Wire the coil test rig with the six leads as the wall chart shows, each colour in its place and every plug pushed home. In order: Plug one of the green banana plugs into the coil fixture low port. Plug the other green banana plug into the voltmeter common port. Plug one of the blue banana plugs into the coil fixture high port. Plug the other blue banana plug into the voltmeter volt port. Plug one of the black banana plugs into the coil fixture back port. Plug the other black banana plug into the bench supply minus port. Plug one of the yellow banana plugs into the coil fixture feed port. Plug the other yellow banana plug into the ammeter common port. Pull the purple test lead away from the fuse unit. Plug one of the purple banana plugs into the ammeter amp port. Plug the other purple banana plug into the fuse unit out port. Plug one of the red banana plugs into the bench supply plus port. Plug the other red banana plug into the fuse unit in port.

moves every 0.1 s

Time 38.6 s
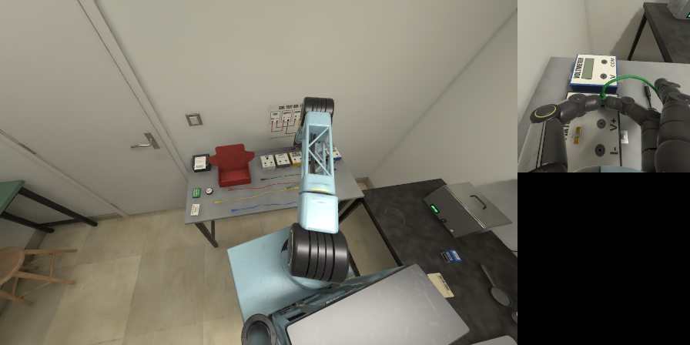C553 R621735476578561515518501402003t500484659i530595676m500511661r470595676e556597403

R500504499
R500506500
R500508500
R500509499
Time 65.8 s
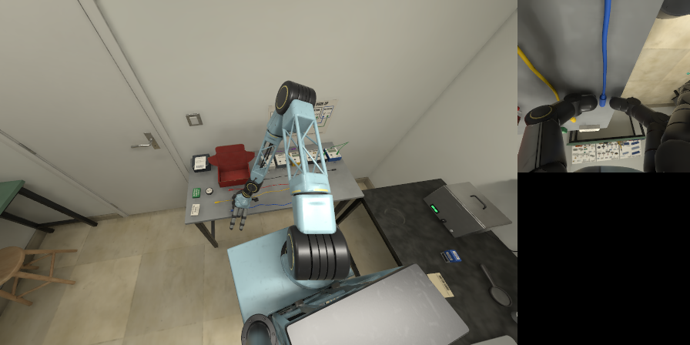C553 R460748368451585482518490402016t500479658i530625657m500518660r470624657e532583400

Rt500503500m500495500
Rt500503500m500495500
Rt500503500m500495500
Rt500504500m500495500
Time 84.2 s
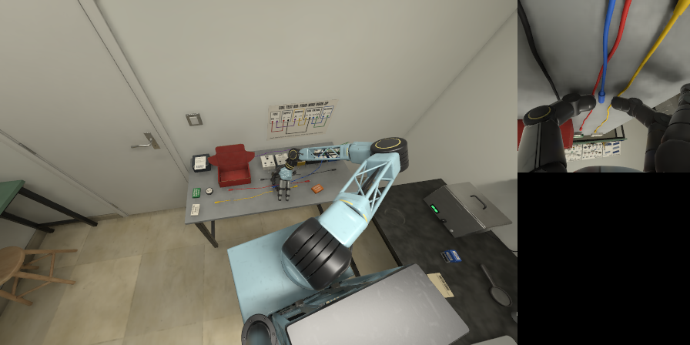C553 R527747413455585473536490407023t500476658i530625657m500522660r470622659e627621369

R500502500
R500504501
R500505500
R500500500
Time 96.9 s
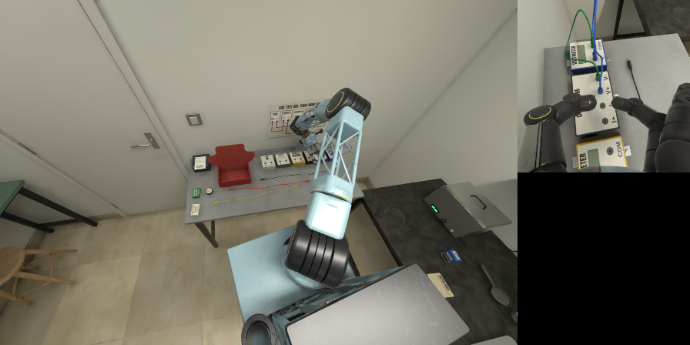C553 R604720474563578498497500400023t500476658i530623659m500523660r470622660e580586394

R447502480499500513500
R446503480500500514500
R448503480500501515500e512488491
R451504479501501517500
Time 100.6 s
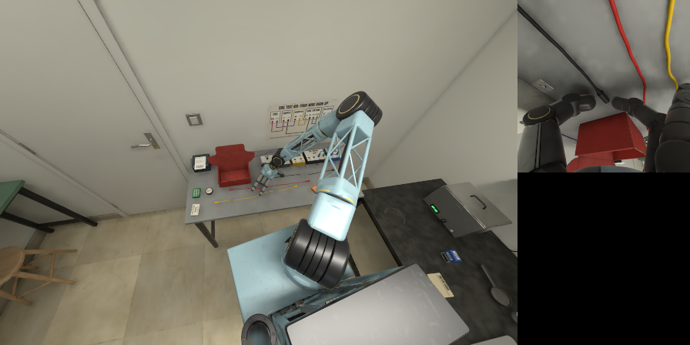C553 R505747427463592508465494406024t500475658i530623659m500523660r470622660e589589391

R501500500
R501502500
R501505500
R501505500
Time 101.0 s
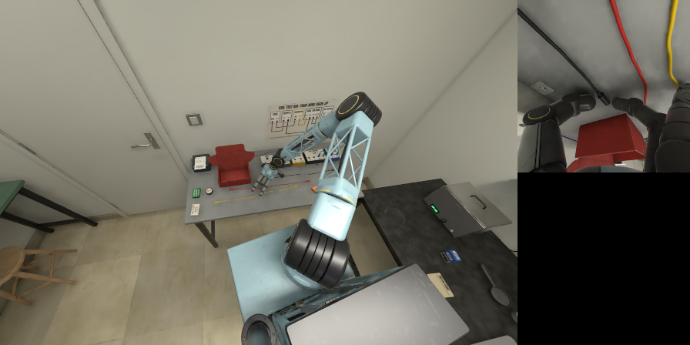C553 R505748428463592508465494406024t500475658i530623659m500523660r470622660e590590391

R501505500
R501504500i500503497
R500500500i500503497
Ri500503497
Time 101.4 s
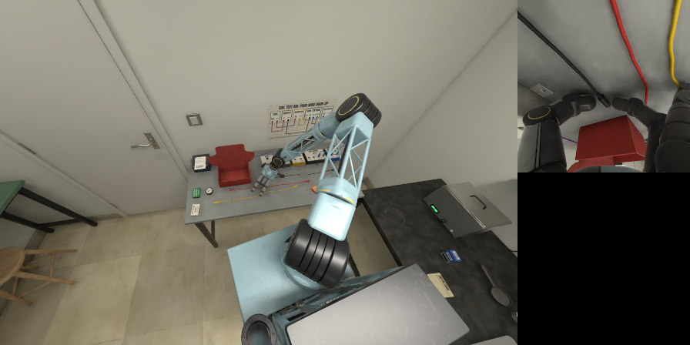C553 R506748428463592508465494407024t500476658i530624658m500523660r470622660e590591391

Rt500499501i500504496
Rt500499500
Ri500504495
Ri500503497
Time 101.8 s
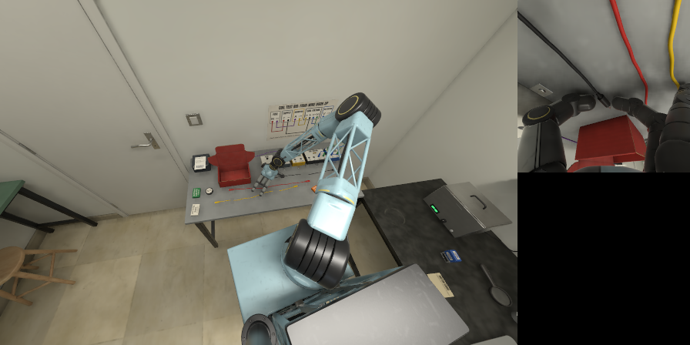C553 R506748428463592508465494406024t500475658i530624657m500523660r470622660e590591391

Ri500501499r500503497
Rt500504500i500501499m500496500
R499500499t500505500m500495500
Ri500501499m500495500
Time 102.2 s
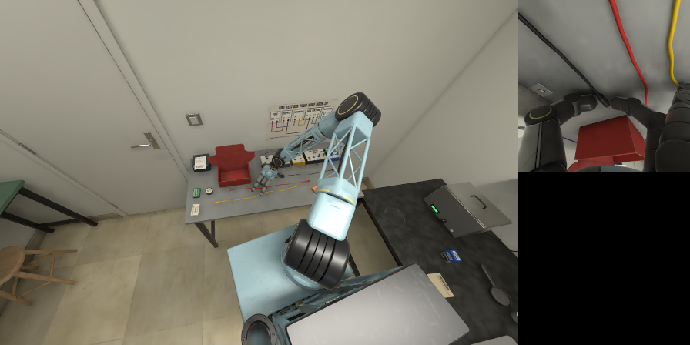C553 R505748427463592508465494406018t500478658i530623658m500519660r470621661e589591391

Rt500504500m500495500
Rm500495500
Rt500503500m500495500
Rt500503500m500495500
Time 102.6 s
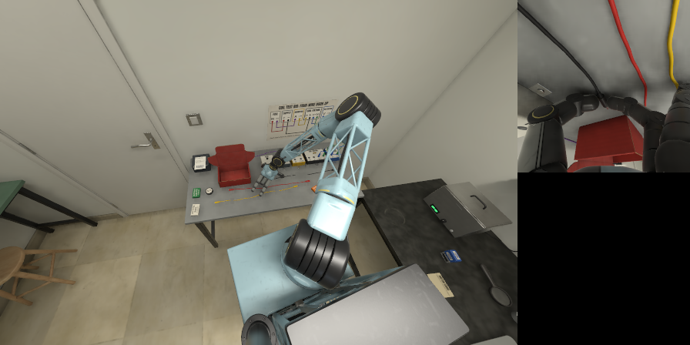C553 R505748427463592508465494406010t500481658i530623659m500514660r470621661e589591391

Rt500499500m500494500
Rt500500499m500498499
Rt500508496i500499501m500488493r500502499
Rt500515492i500496504m500480486r500498502
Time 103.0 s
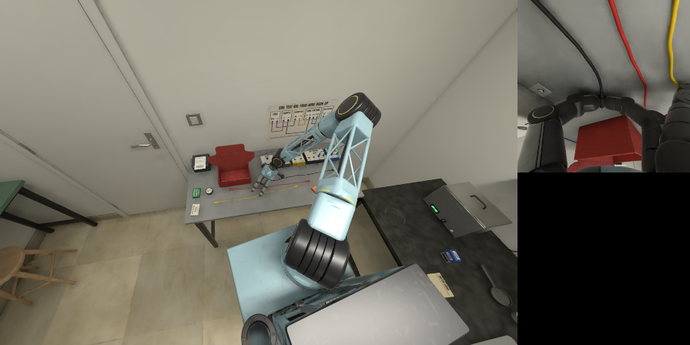C553 R505748427463592508465494406005t500482657i530623659m500510659r470621660e589591391

Rt500513493i500491507m500482488r500493505
Rt500513493i500491508r500492506
Rt500514492m500479486r500492506
Rt500515491m500478485r500492505
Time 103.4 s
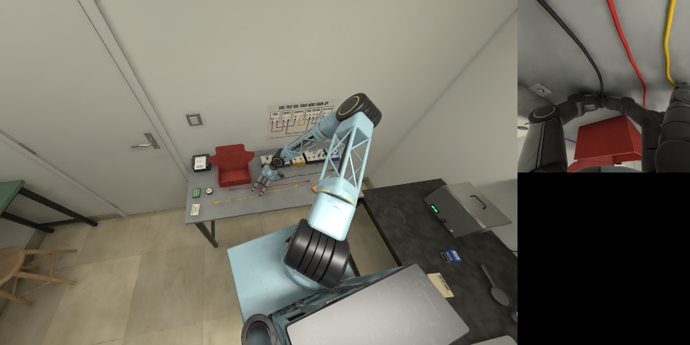C553 R505748427463592507465493407004t500483658i530619662m500510660r470613667e590591391

Rt500516491i500490507m500477485r500492505
Rt500516490m500476484r500492505
Rt500517490m500475483r500492505
Rt500517489i500492506m500474482r500493504
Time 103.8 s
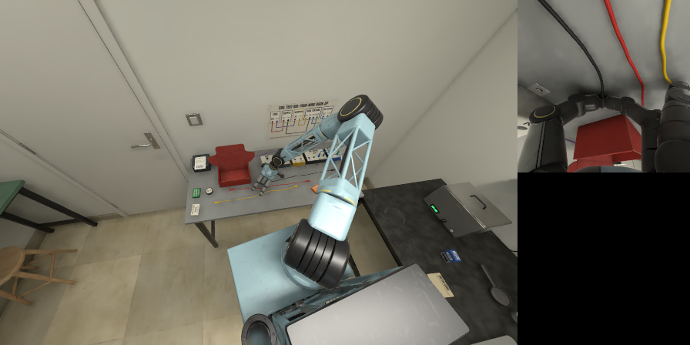C553 R505748427462592506465492407004t500483658i530615665m500511660r470603673e592592391

hold
hold
R501500503t500518489m500473481r500497501
R501497503
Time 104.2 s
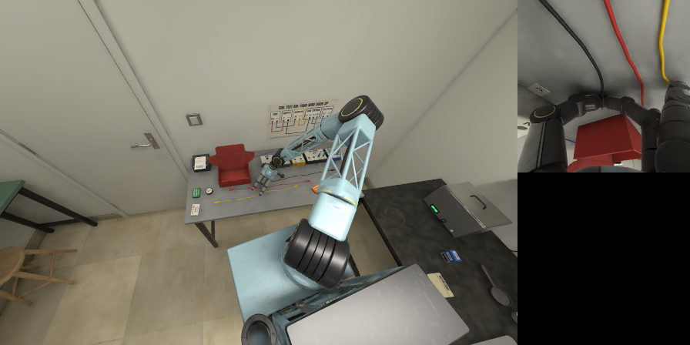C553 R505747427462592506465492407004t500483659i530613667m500511661r470598675e593593390

R501491503
R500484502t500518488r500497501
R499474502
R498466499502499499500
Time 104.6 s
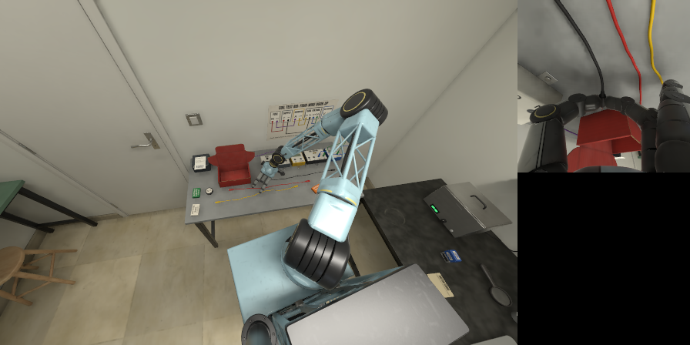C553 R505740427463592508465494406004t500484659i530606672m500511661r470595676e592586389

R495457495503498498500
R492451492504496497500
R488446489505495496500e490451481
R488444487506495495500e491451478
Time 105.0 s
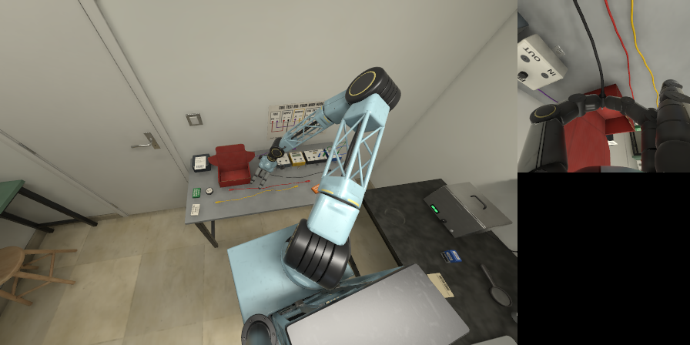C553 R502720424467593512470502405004t500484659i530606672m500511661r470595676e587567383

R488443487506495495500e486448475
R487443487506494495500e482447472
R486444486505494495500e484450469
R488444486505494495500e488454466
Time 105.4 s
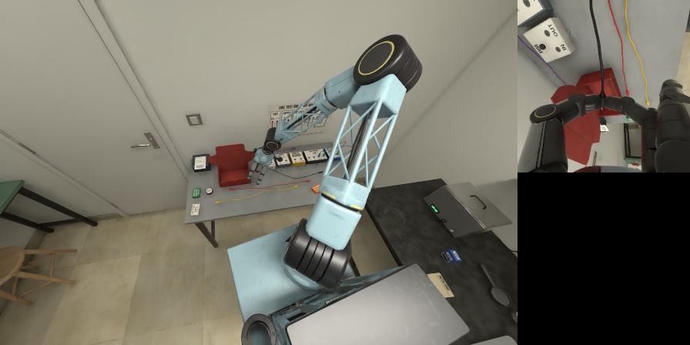C553 R497697418472594518478512403004t500484659i530606672m500511661r470595676e580545371

R492444487505493496500e498460464
R496444488505492497500e509467461
R502446489504491498500e522477461
R506449490503490498500
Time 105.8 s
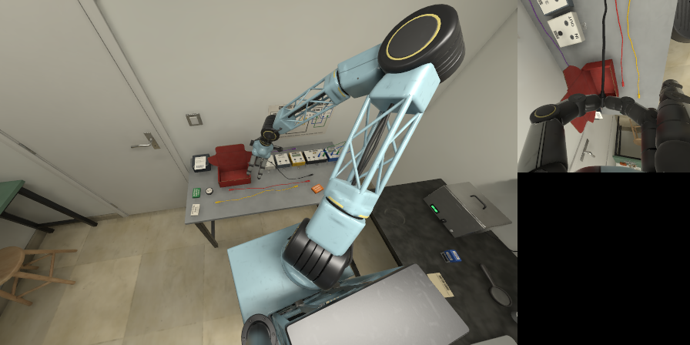C553 R496675413475594522490520403004t500484659i530606672m500511661r470595676e582530356

R509451490502490499500
R510451491502489499500
R510450491502489499500
R510449491502489499500
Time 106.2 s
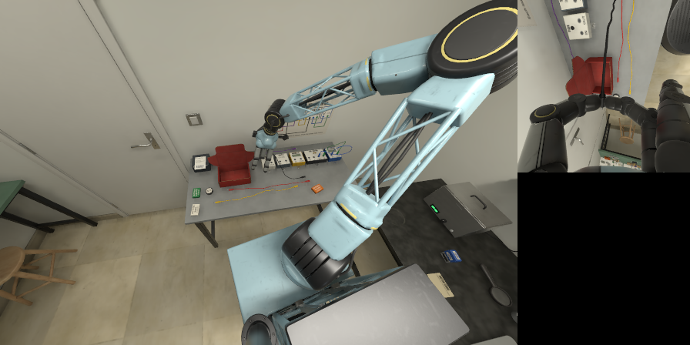C553 R500657409474594522503524403004t500484659i530606672m500511661r470595676e594526340

R510447491502489500500e539506466
R511445490502488500500e540509467
R513444491502488499500e537511470
R513446492502489499500
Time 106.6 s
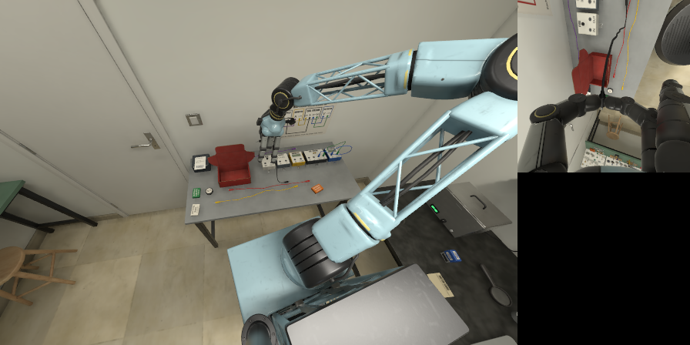C553 R504633404473594521521527406004t500484659i530606672m500511661r470595676e608527326

R514454497502490500500
R518473510502493501500
R523493524502497502500
R527511537501501503500
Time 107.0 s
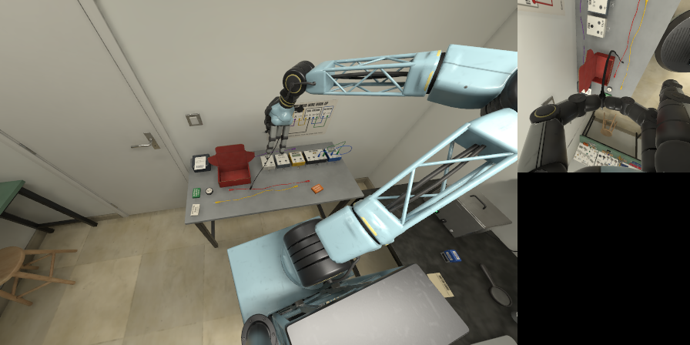C553 R512624409470593522528531409004t500484659i530606672m500511661r470595676e618533321

R529521542501502504500
R531525544501503504500
R531527544502504503500
R531529539503505499500
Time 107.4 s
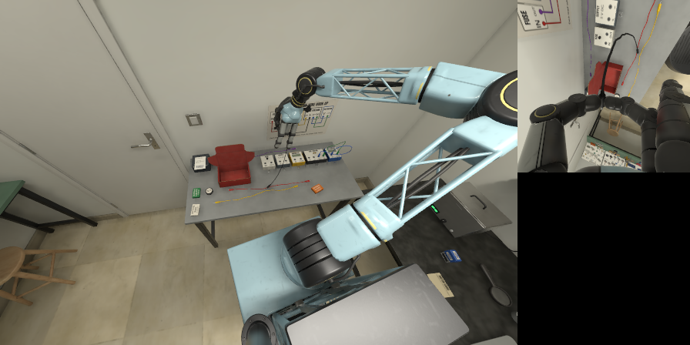C553 R524634427466591524523533408003t500484659i530606672m500511661r470595676e625544329

R531532533503505494500e488493510
R532535525504506488500e472476509
R532539520504507484500e462469512
R532541516504508481500e457471518
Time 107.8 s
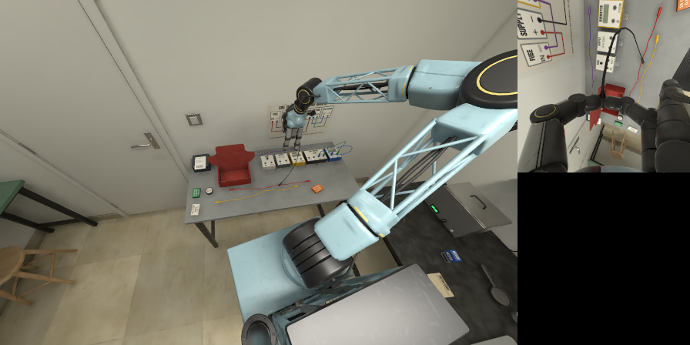C553 R537649437483594530521533408003t500484659i530606672m500511661r470595676e618540334

R533541516504508480500
R533541516505507479500
R533541515505507479500
R533542515504508480500e466504538
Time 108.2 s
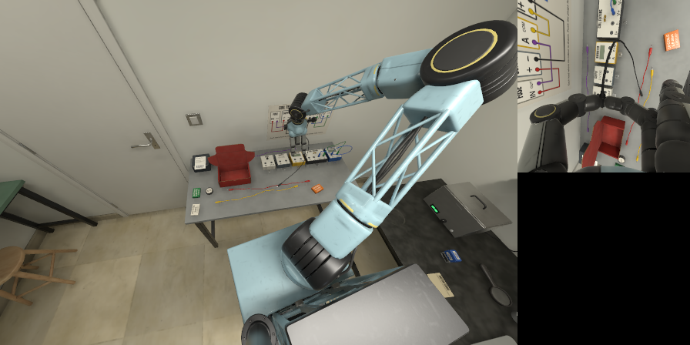C553 R551666444512593536521533408003t500484659i530606672m500511661r470595676e601533345

R533542516504508480500e473515543
R533543516504508479500e477524546
R532543516504507479500
R531543516504507479500
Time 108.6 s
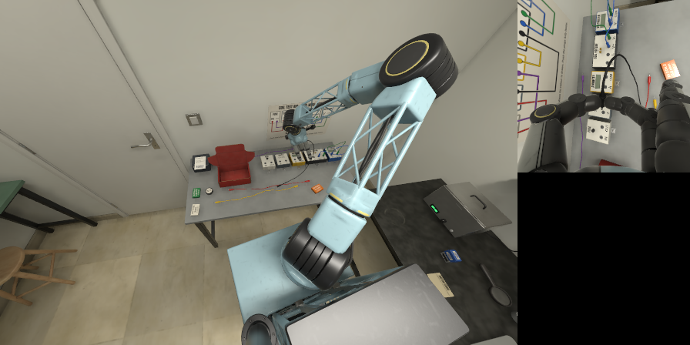C553 R565683451539584537520532407003t500484659i530606672m500511661r470595676e592542362

R532543517504508480500
R532544517504508480500
R532544516504507479500e481553546
R532544515504507479500
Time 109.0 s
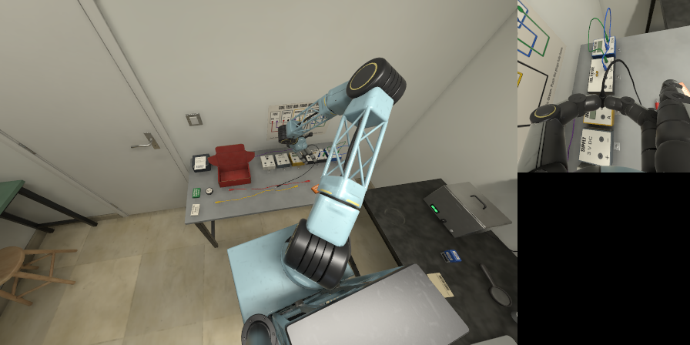C553 R578701458563569536519531407003t500484659i530606672m500511661r470595676e585560380

R532544516504507480500
R532542517502506481500
R530537517499505484500
R528529518493503488500
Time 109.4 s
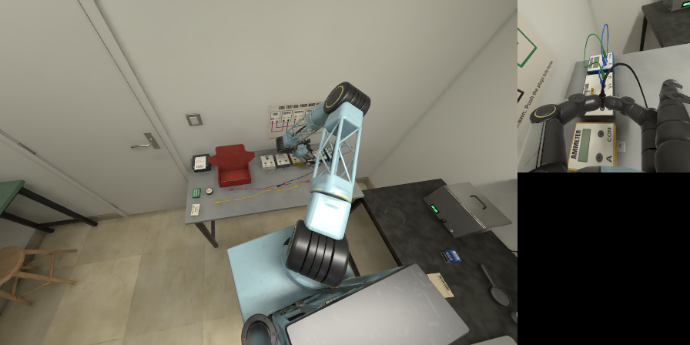C553 R591716465580552530518527405003t500484659i530606672m500511661r470595676e577582393

R526522519488501492500
R525517519485500495500
R522514518485500497500
R517510514488500498500
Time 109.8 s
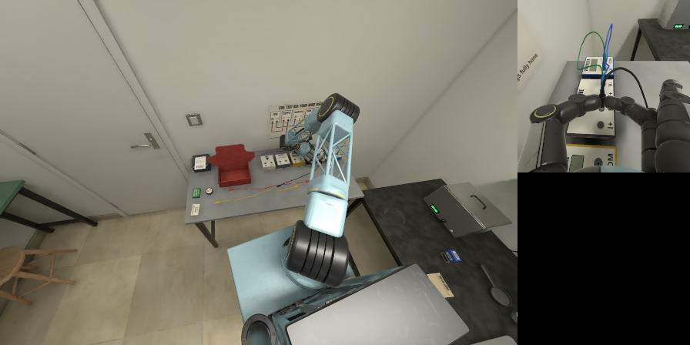C553 R601723472584552519519506402003t500484659i530606672m500511661r470595676e574594398

R511507509492500499500
R505503504496500499500
hold
hold
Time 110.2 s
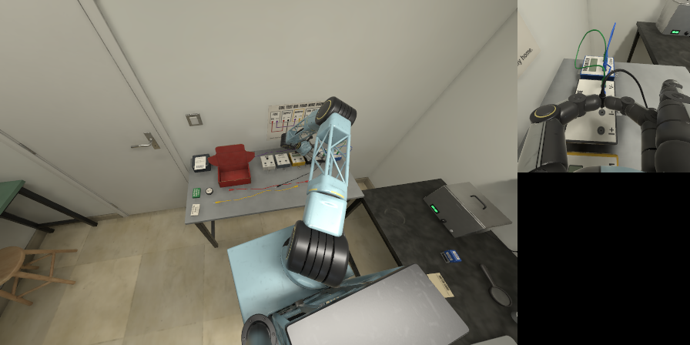C553 R603725474584552516519500402003t500484659i530606672m500511661r470595676e574598399

hold
hold
R501503500
R501507500
R501512499501500499500
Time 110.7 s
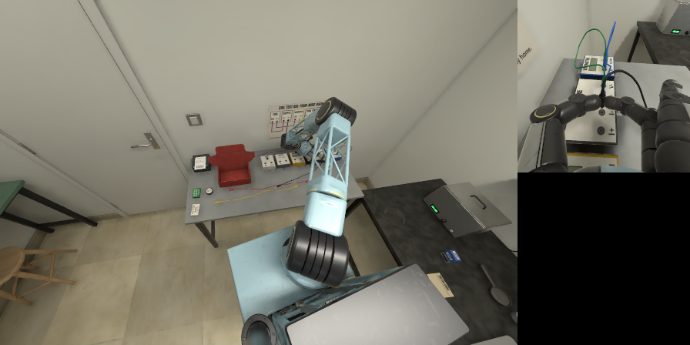C553 R603726474584552516519500402003t500484659i530606672m500511661r470595676e574599399

R502514499
R502514499501500499500
R503512499e502514502
R502510500500500499500
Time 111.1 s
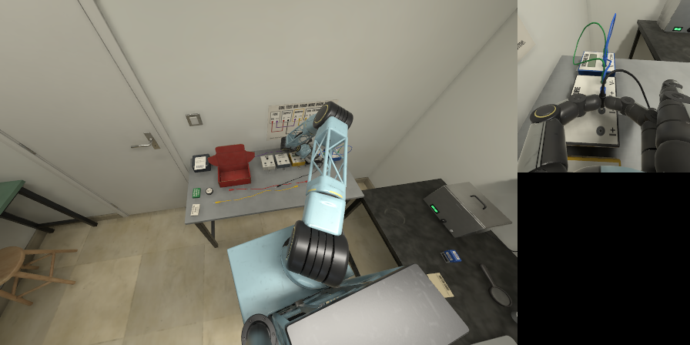C553 R604731474585550517519501402003t500484659i530606672m500511661r470595676e573604400

R502507500
R500505500
R499504500
R498503500500500501500
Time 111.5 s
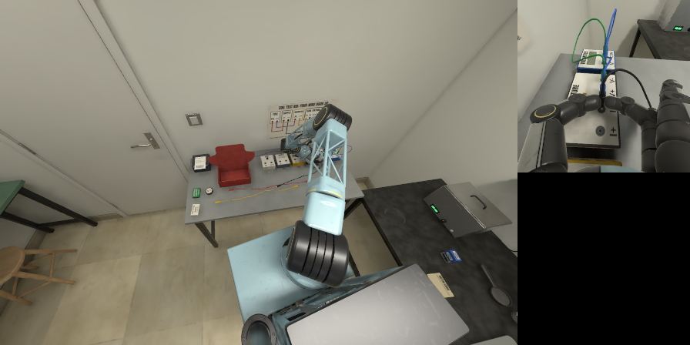C553 R604733474585550517519501402003t500484659i530606672m500511661r470595676e573607400

R497502499500500502500
R497502499499500506500
R497502499498500509500
R499501499498500509500
